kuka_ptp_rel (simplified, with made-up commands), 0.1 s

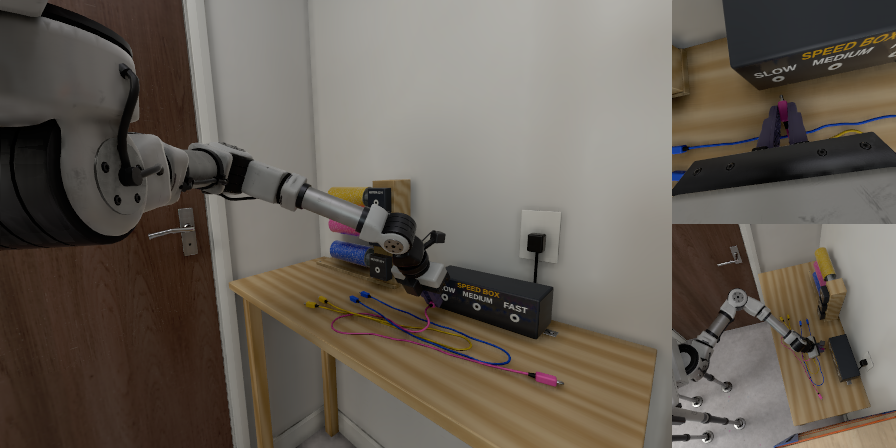R joints -42 95 113 104 128 49 -73, 846 -84 44, 58 -12 -81, -17 -99 2, 12. Torso joints 690. Base. Camera 190 -326 345, 77 62 -16, 62 -78 -4

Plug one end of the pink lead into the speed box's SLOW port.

PTP_REL {A1 0.39, A2 -0.01, A3 -0.13, A4 -0.83, A5 -0.57, A6 -0.19, A7 0.60}
GRIP(0.4)
